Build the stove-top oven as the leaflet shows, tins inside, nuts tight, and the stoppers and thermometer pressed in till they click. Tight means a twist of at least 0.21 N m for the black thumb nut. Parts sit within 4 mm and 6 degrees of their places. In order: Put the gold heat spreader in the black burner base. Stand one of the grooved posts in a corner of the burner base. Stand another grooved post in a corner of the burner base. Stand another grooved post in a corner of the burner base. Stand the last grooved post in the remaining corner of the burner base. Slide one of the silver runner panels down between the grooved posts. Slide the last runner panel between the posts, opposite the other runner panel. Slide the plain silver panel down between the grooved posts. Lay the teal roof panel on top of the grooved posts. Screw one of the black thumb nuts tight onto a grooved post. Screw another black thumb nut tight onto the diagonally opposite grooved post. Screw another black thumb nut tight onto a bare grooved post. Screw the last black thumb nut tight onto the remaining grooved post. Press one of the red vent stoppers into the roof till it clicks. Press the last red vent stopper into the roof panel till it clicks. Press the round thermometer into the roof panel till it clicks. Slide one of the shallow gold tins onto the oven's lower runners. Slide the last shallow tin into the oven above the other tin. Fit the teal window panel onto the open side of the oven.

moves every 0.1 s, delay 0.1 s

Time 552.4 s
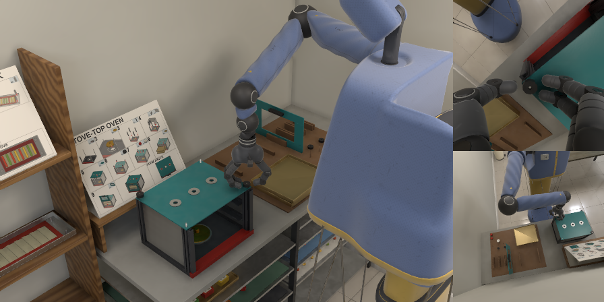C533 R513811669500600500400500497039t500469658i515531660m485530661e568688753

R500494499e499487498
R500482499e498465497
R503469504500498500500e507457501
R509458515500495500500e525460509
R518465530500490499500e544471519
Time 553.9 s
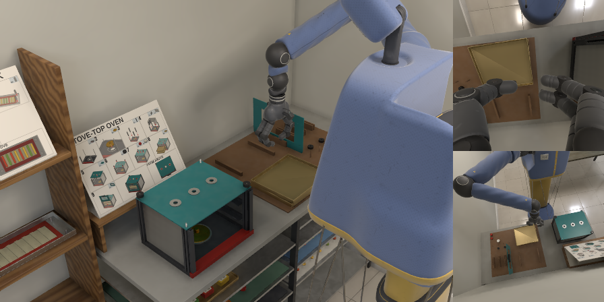C533 R543799726500600499421499438038t500469658i515530660m485530661e632669770

R533505560501481499500
R533504560501481499500
R533503559501480500500
R533503559501480500500e539504494
R534503559501481500500e531503494
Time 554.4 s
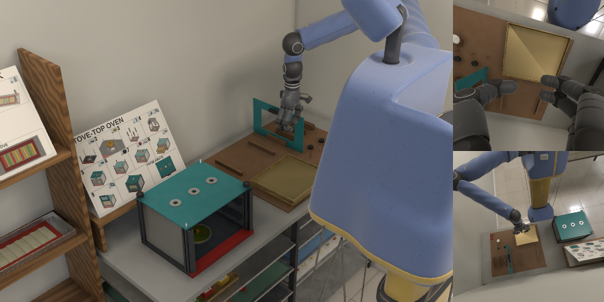C533 R561802759500600498448499415038t500469658i515530660m485530661e660673769

R533504560501481500500e527503494
R534504560502480500500e521505495
R533506559502480500500e516505496
R532510558501481500500e508503498
R531522554501483499500
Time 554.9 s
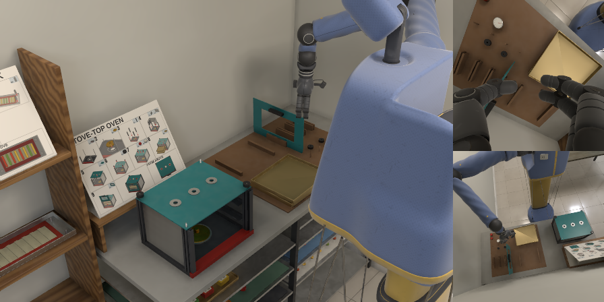C533 R578805791500600498481498402038t500469658i515530660m485530661e674674766

R526536546502485499500
R519550533502489500500
R511561519502493500500e480526507
R505564508e476529507
R500561500e476529507
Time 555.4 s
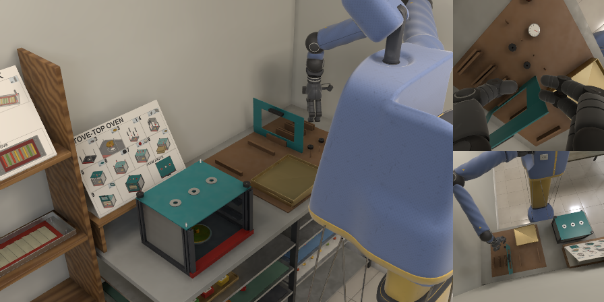C533 R590827813501600498505498400038t500469658i515530660m485530661e670682767

R500552497e482531505
R498537497501500501500e488528502
R499524497e496527500
R498509497e498515500
hold
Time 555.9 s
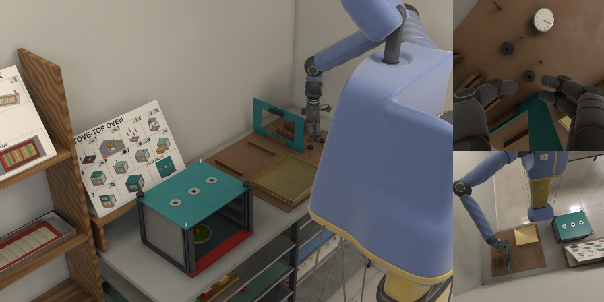C533 R591851814501600498506498400038t500469658i515530660m485530661e663695769

hold
hold
hold
hold
hold
hold
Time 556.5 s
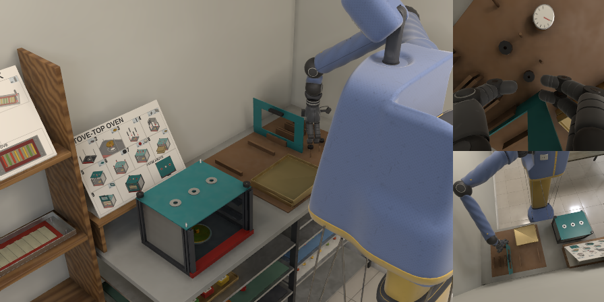C533 R590852813501600499505499400038t500469658i515530660m485530661e663696769

hold
R500498499
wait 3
R500508500e495512500
R500518500e493522500
R500524500500499499500e489525500
R500522500e486519501
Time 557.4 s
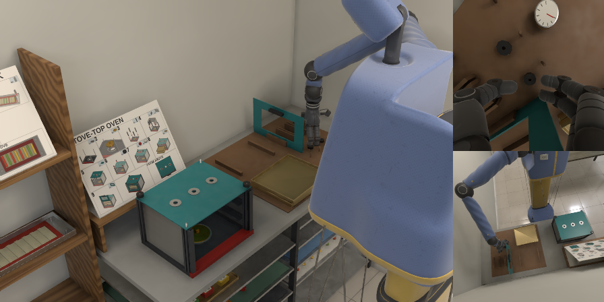C533 R590857814501600498505498400038t500469658i515530660m485530661e662700769

R500516499500500500500
R500510499
R500504498
hold
hold
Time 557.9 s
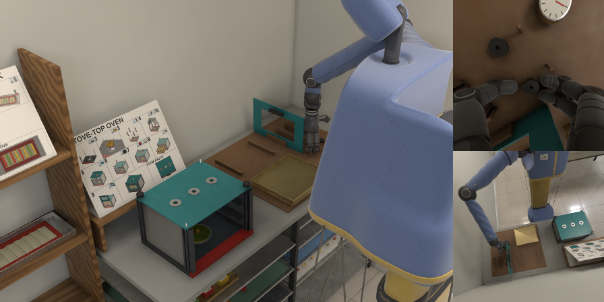C533 R590864814501600498506498400038t500469658i515530660m485530661e659705769

hold
Rt500503500i500496500m500495499
Rt500511500i500488500m500487499
Ri500488500
Rt500509500i500489500m500489500
Rt500503500m500495500
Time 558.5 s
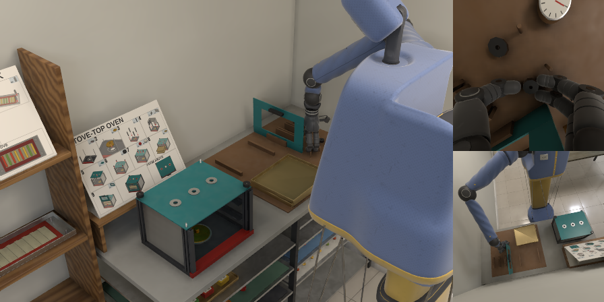C533 R590864814501600498506498400021t500477658i515521660m485520660e659705769

Rt500498498i500497498m500499499
Rt500505494i500492494m500494495
Rt500513491i500487492m500488493
Rt500516491i500487493m500488494
Rt500517492i500484493m500487495
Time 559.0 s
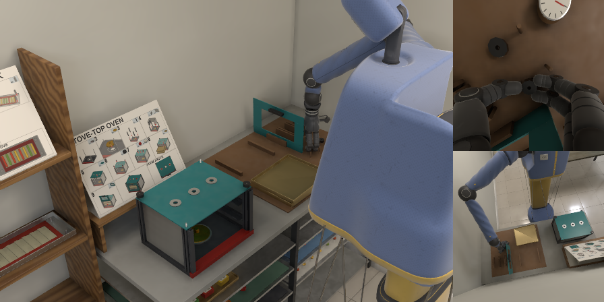C533 R590864814501600498506498400015t500478656i515517659m485515658e659705769

Rt500516493
hold
Rm500487494
R500497499
R500488499
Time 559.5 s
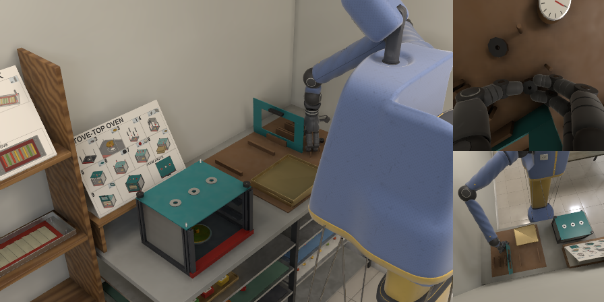C533 R590864814501600498506498400013t500480656i515517660m485514659e659705769

R500477499
R500463499
R500452499
R500441498e516475498
R500434498e515472498
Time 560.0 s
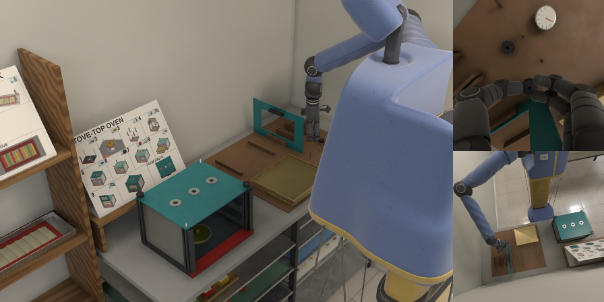C533 R590848814501600499506499400013t500480657i515517660m485514659e665699768

R496429496499497500500t500514493
R490431491499493499500
R480439482499485499500e497475500
R469448474500477499500
R459461465500469499500
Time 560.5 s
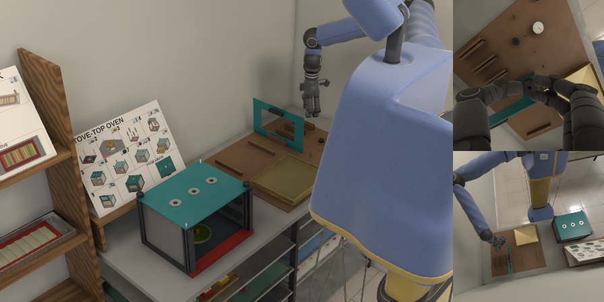C533 R585815809500600499521499402013t500480657i515516660m485514659e674684767

R452474459500463499500
R447484456500459499500e461486507
R447490454500458499500e456487507
R446491454499458500500e454489506
R447491454499459500500e453490505
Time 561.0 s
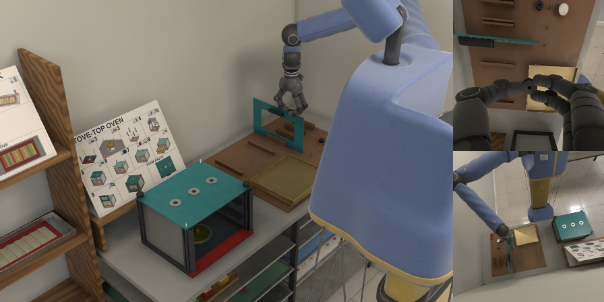C533 R559805788501600501579499438013t500480657i515516660m485514659e659675769

R448492454499459500500e452490503
R447491453500459501500e451491501
R447491454500458501500e447490498
R447491454499458501500e446489496
R447492454499459500500e444490494
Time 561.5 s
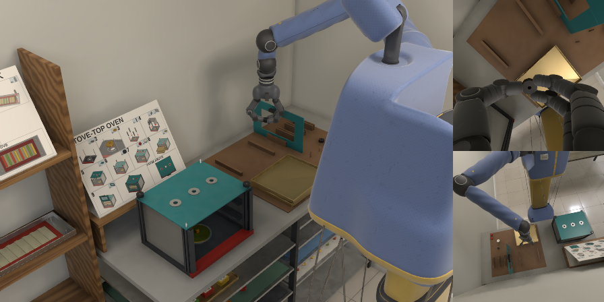C533 R532801765500600501600499509013t500480657i515516660m485514659e633669770

R446491455499459501500e443489491
R447492455499459501500
R447491455499459501500
R447491455500459500500
R447491455500458500500e439489478
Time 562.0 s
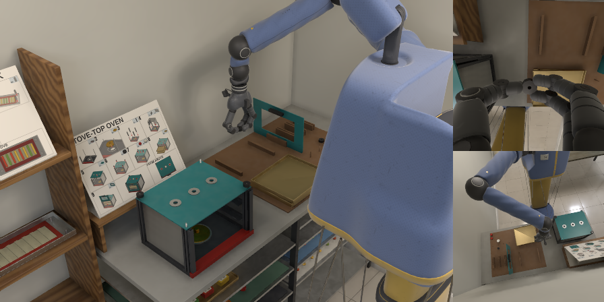C533 R504797741500600499567501574013t500480657i515516660m485514659e602662764

R447491454499458500500e441488475
R447492454499459500500e442489472
R450495456499461501500e444492470
R454499461500464501500e450496471
R465512470500472501500e459507477
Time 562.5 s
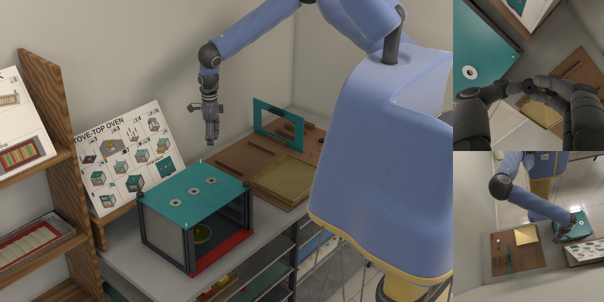C533 R477795718501600498499502600013t500480657i515516660m485514659e571655749

R476525479500481500500
R489530489499490500500
R497525495
R500514498t500514494m500488494
hold
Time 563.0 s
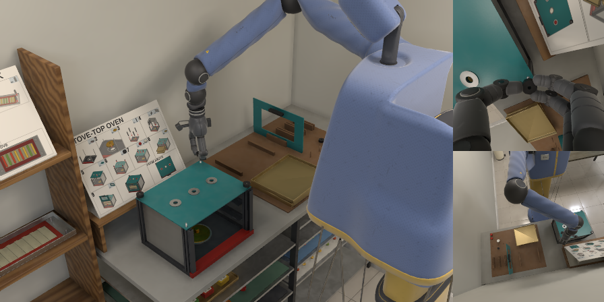C533 R468807711502600498475503597013t500480657i515516660m485514659e556661741

R500498498501500501500
hold
Rt500514493m500489494
Ri500486492
hold
hold
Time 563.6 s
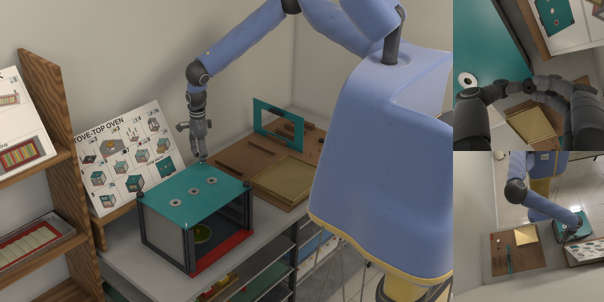C533 R468807711501600498475502597013t500479658i515516660m485514659e556662741

hold
hold
R500499497501500502500
R500500496501501503500
R501501497
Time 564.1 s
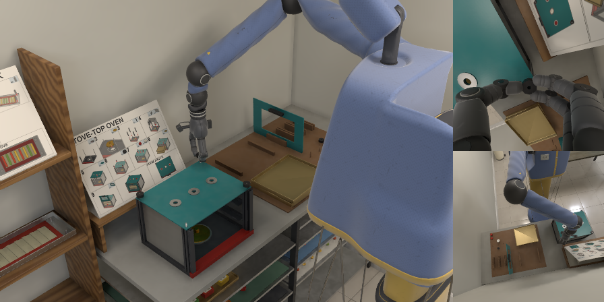C533 R468807710500600499475501597013t500479658i515516660m485514659e556662742

R501502498500500501500
R500504499
R500506499
R500507499
R500507498
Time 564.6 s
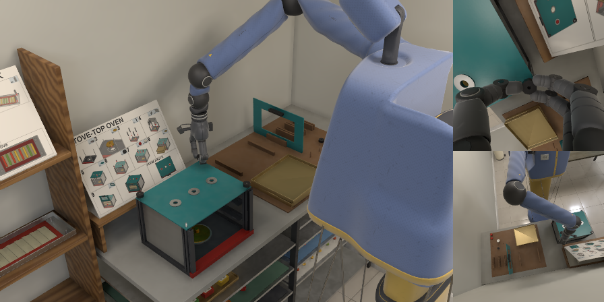C533 R468810710498600499475501597013t500479658i515516660m485514659e557663742

R500505498
hold
hold
hold
R499498498501515500500
R499498498501532499500
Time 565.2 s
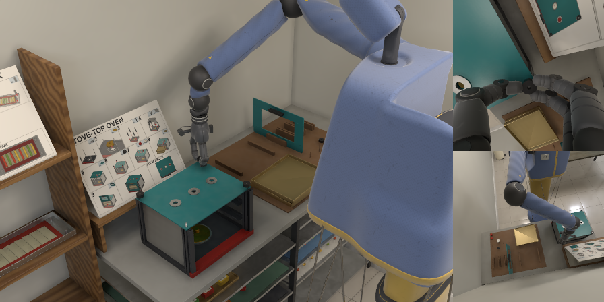C533 R468812710498600499475501597013t500479658i515516659m485514659e557665743

R499498498500544499500
R498498498500550499500
R498498498500553499500
R498498498500554499500e500521503
R498498498500554499500
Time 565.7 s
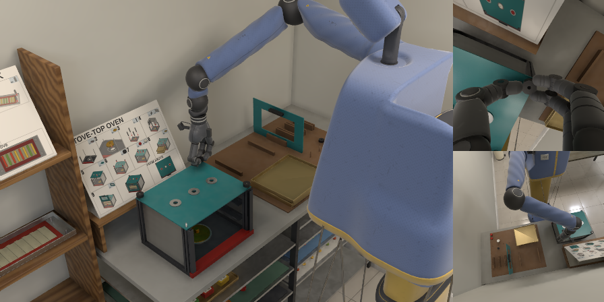C533 R468812710500600500549500587013t500479658i515516659m485514659e558674745

R498498499500554500500
R498498499500554500500
R498498500500554500500
R498498500500553500500t500513494m500490495
R499498500501552500500e502516503
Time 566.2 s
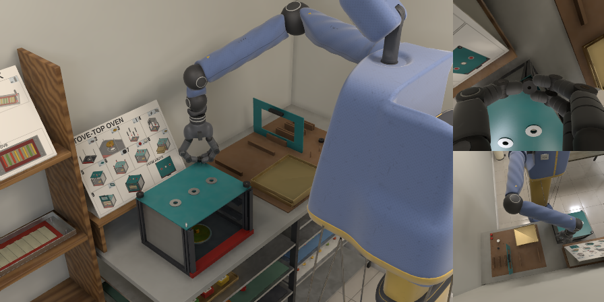C533 R468812710501600499600499510013t500479658i515516660m485514659e561685748

R499498501501552500500
R500498500500552500500
R500498501500552500500i500486493
R501498501500552500500t500512493i500487493
R501498500500551500500e502514501
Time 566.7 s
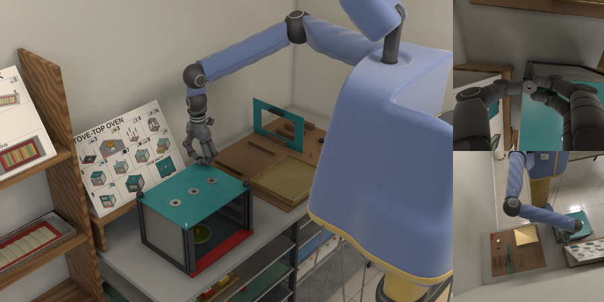C533 R468812711500600499567499426013t500479658i515516660m485514659e563694750

R501498500500551500500
R502498500500552500500
R502498500500552500500
R502498499500551500500
R502498499500551500500e502513500
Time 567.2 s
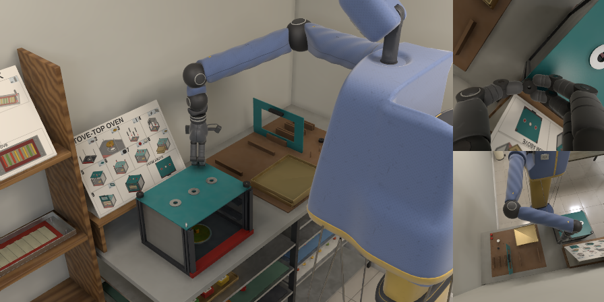C533 R468812711500600499481499402013t500479658i515516660m485514659e566701751

R502498498500551500500
R502498498500551500500
R502498497500550500500e500500500
R502498497500548500500e498492500
R502498497500546500500
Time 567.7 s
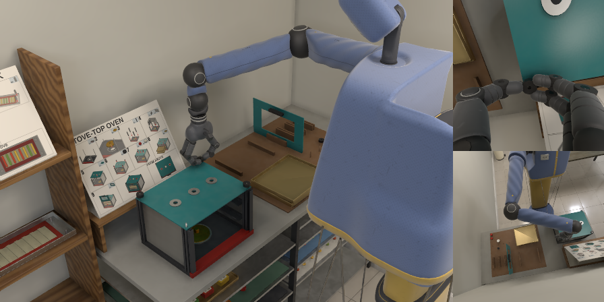C533 R469812711500600499411500455013t500479658i515516660m485514659e567706751

R502498496500545500500
R501498496500545500500e499502499
R501498496500544500500e495486499
R500498496500542500500e494475499
R500497496500535500500e492473498
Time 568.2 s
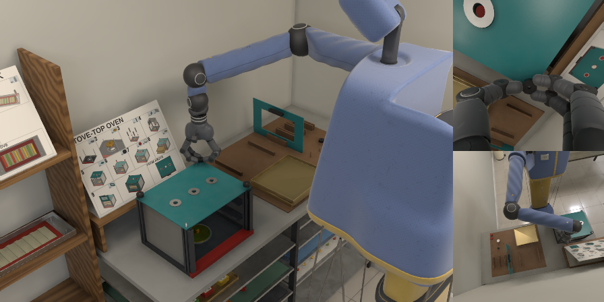C533 R469812711500600499406500535013t500479658i515516660m485514659e566704751

R500497496500520500500e494482498
hold
hold
hold
Rt500508496i500491495m500493496
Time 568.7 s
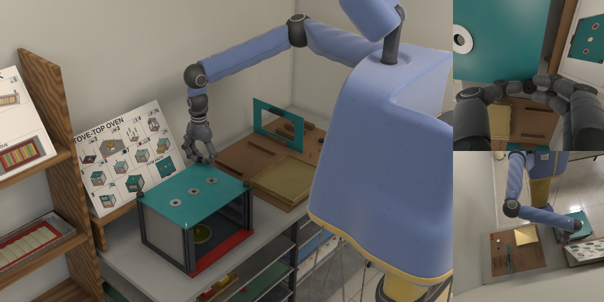C533 R469812710500600499423501563013t500479658i515516660m485514659e565696751

Rt500502499i500498499m500498499e498496499
Rt500499500i500501500m500501500
Rt500498500i500502500m500502500e496494498
R500497497t500496500i500503500m500503500
Rt500494500i500505499m500506499
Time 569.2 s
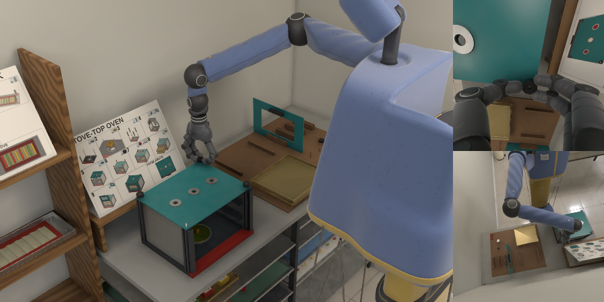C533 R469812710500600499422501563017t500478658i515519660m485517660e564694750

Rt500497500i500506499m500507499
Ri500504500m500507500
Rt500501500
Rm500501500
Rm500499500
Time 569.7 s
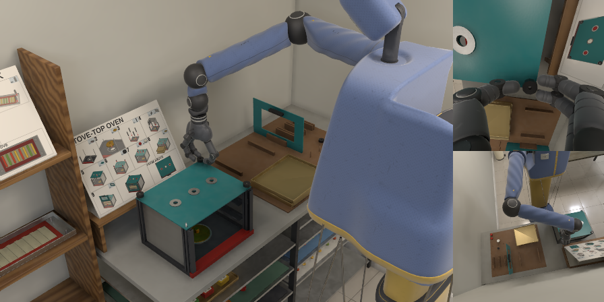C533 R469812710500600499422501563028t500474658i515524660m485525660e564693750

hold
R500498498500495500500
R500496499500481500500
R501496499500467500500
R501497499500457500500e497485499
R501498499500452500500
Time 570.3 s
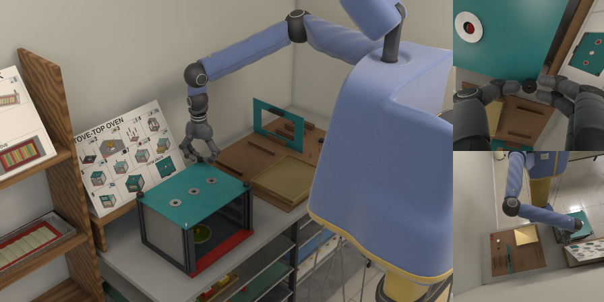C533 R469811710500600499409500541027t500474658i515524660m485524660e564691750

R500498500500450500500
R500498500500449500500e496485497
R500499500500448500500
R499498500500448500500
R500498500500448500500e493483494
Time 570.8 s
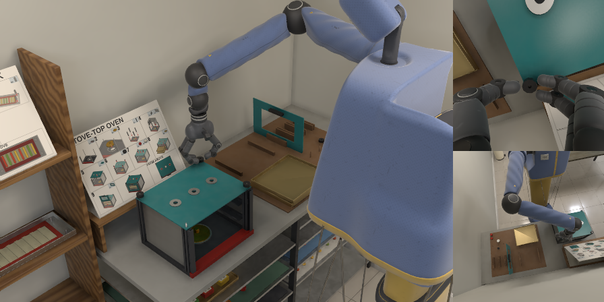C533 R469811711500600499411500454027t500474658i515524660m485524660e562682749

R499498499500448500500
R499499498500448500500e491482492
R499499498500448500500
R499498499500448500500e491481491
R499498499500448500500
